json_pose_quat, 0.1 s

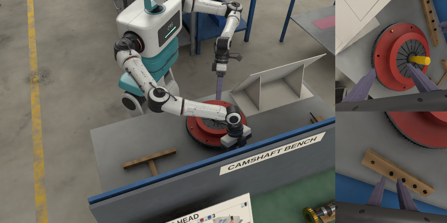R 674 -323 70, 30 -15 -94, 43 90 0, 32. L 438 -29 120, 17 -42 -89, 32 -83 46, 91. Base. Camera 790 -1035 1203, -37 55 -75, 86 51 -5
{"right": {"position": [0.674, -0.323, 0.070], "rotation": [0.165, 0.218, 0.961, -0.038], "gripper": 0.032}, "left": {"position": [0.438, -0.029, 0.120], "rotation": [0.230, 0.956, 0.177, 0.046], "gripper": 0.091}, "base": [0.000, 0.000, 0.000]}

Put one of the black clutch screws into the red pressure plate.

{"right": {"position": [0.674, -0.323, 0.067], "rotation": [0.166, 0.220, 0.961, -0.037]}, "left": {"position": [0.438, -0.029, 0.121]}}
